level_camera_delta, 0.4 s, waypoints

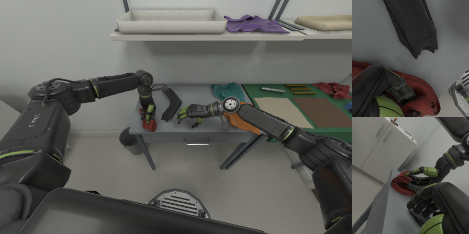R 54 473 353, -37 93 7, -91 -37 16, 62, tips 15 8 124, 21 85 126, 4 85 125, -13 86 121, -28 88 109. L -144 494 378, -16 64 -75, -13 -77 -63, 6, tips 15 -38 123, 21 -59 124, 4 -59 125, -13 -55 122, -28 -57 109. Base. Head 10 50. Camera 1304, 0 77 64, 100 0 0

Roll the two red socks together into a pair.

R500500500500500500501t500500500i500500500m500500500r500500500l500500500 L501504508500490500494t501493498i500504499m500501499r500500500l500499500 B500500500
